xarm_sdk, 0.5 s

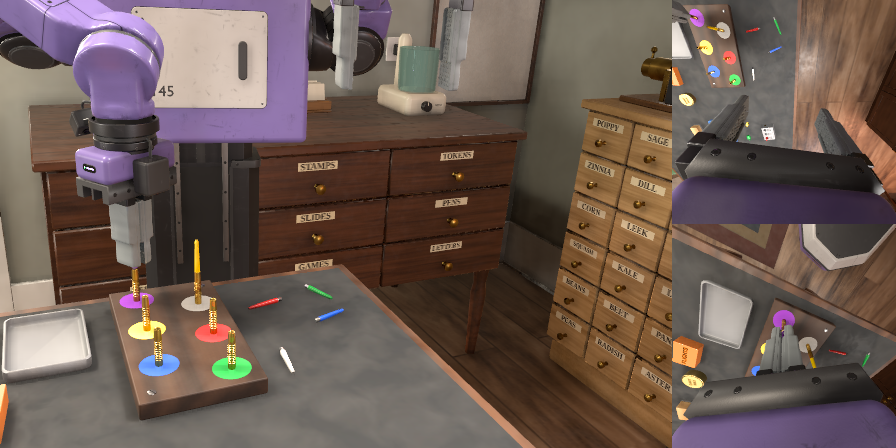R 468 -91 879, 0 0 -100, -72 70 0, 4. L 562 168 1091, 0 0 -100, 0 100 0, 94. Camera 1166 -35 1179, -91 23 -36, 22 97 5
right.set_servo_cartesian([467.8, -91.0, 878.6, 179.9, 0.3, -134.3])
right.set_gripper_position(39)
left.set_servo_cartesian([562.3, 168.4, 1091.5, 180.0, 0.0, 180.0])
left.set_gripper_position(850)

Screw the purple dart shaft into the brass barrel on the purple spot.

right.set_servo_cartesian([467.0, -90.8, 878.5, 179.9, -0.2, -208.2])
right.set_gripper_position(2)
left.set_servo_cartesian([562.4, 168.4, 1091.2, 180.0, 0.0, 180.0])
